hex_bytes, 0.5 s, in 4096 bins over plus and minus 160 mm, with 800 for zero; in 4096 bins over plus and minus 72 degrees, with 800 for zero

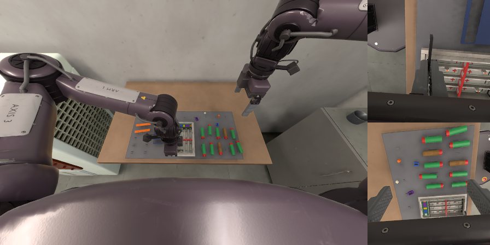R 222 357 320, 0 100 0, 0 0 -100, 110. L -45 556 196, 4 100 -1, 2 1 100, 3. Base. Head 0 58. Camera 625, 0 85 53, 100 0 0

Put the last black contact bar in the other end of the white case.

80A8028018008008000005C78128718037F37FEFFA800800800800800
